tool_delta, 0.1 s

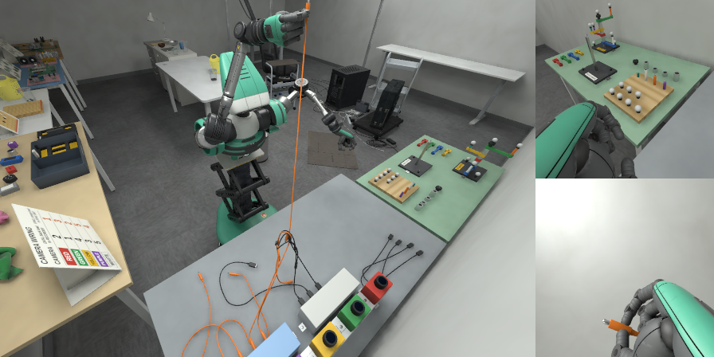R 116 74 735, 96 -29 -1, -1 0 -100, 0, tips 19 35 107, 20 54 108, 7 45 62, -10 43 56, -22 42 51. L 484 758 1077, 10 88 -47, -98 0 -20, 14, tips 17 -27 107, 17 -68 108, 6 -43 74, -10 -40 66, -21 -39 59. Base. Camera 1748, 2 68 74, 100 -2 0

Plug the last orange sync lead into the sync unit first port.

R503498501t502510495i501489493m500500500r500500500l500500500 L499500499500500500499t500500500i500500500m500500500r500500500l500500500 B500500500
